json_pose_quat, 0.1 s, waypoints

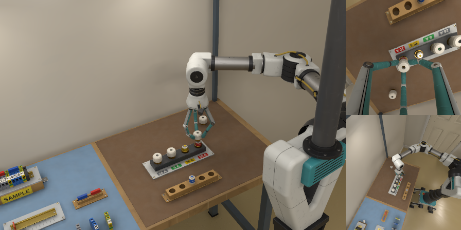R 580 -68 92, 0 0 -100, 84 53 0, 30, tips 0 -20 198, 19 11 199, -18 12 199. Base. Camera -414 663 1090, 69 -43 -59, -56 -83 -5
{"arm": {"position": [0.580, -0.068, 0.092], "rotation": [0.000, -0.482, -0.876, 0.000], "gripper": 0.030, "thumb": [0.000, -0.020, 0.198], "index": [0.019, 0.011, 0.199], "middle": [-0.018, 0.012, 0.199]}, "base": [0.000, 0.000, 0.000]}

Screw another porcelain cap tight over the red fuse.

{"arm": {"position": [0.577, -0.068, 0.086], "rotation": [-0.001, -0.486, -0.874, 0.001], "gripper": 0.016, "thumb": [0.000, -0.003, 0.193], "index": [-0.004, -0.003, 0.189], "middle": [0.005, -0.002, 0.190]}}
